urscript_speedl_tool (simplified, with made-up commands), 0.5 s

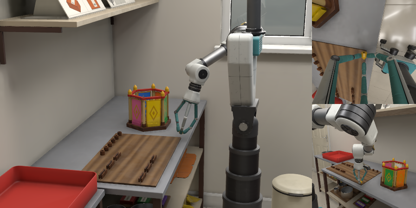R 114 750 2219, -29 95 -13, 77 16 -62, 23, tips 0 -15 199, 13 8 199, -20 12 200. Base. Camera 793, 0 27 96, 100 1 0

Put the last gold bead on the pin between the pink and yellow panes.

speedl(in_tool([0.017, -0.085, 0.007, -0.29, -0.62, 0.71]), a=5)
rq_move(243)
set_thumb([0.000, 0.000, 0.000])
set_index([0.000, 0.000, 0.000])
set_middle([0.000, 0.000, 0.000])
set_base([0.000, 0.000, 0.000])
